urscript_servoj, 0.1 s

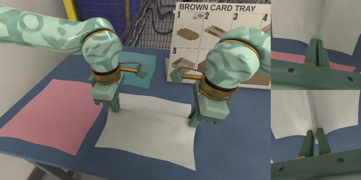R joints 133 31 -109 114 -99 86 -38, 498 -99 47, 0 6 -100, 100 0 0, 11. L joints 134 37 -110 117 -101 88 -41, 497 131 46, 1 -5 -100, -100 0 -1, 2. Torso joints 123. Base. Head 12 44. Camera 255 17 374, 70 15 -70, 21 -98 0
servoj([2.3286, 0.5473, -1.9079, 1.9919, -1.7352, 1.5078, -0.6614]) # right
rq_move(230) # right
servoj([2.3361, 0.6470, -1.9208, 2.0412, -1.7712, 1.5338, -0.7142]) # left
rq_move(250) # left
set_torso([0.123])
set_base([0.000, 0.000, 0.0000])
set_head([0.2107, 0.7691])

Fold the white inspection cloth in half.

servoj([2.3313, 0.5470, -1.9058, 1.9903, -1.7319, 1.5124, -0.6650]) # right
rq_move(236) # right
servoj([2.3391, 0.6463, -1.9196, 2.0360, -1.7674, 1.5389, -0.7217]) # left
rq_move(248) # left
